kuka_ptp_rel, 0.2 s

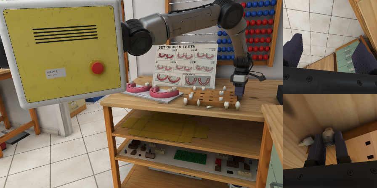R joints 26 106 -92 70 143 -42 -93, 103 -819 820, 0 0 -100, -53 85 0, 21. L joints 108 20 -86 102 109 -96 84, 449 15 1140, 0 0 -100, 0 -100 0, 94. Torso joints 296. Base. Camera -673 18 1196, 89 -32 -32, -36 -93 -6

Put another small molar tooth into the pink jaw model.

R: PTP_REL {A1 -0.16, A2 2.07, A3 1.44, A4 1.31, A5 -1.01, A6 -1.32, A7 0.74}
R: GRIP(12.7)
L: PTP_REL {A1 -0.01, A2 -0.05, A3 0.00, A4 -0.01, A5 0.00, A6 0.04, A7 0.04}
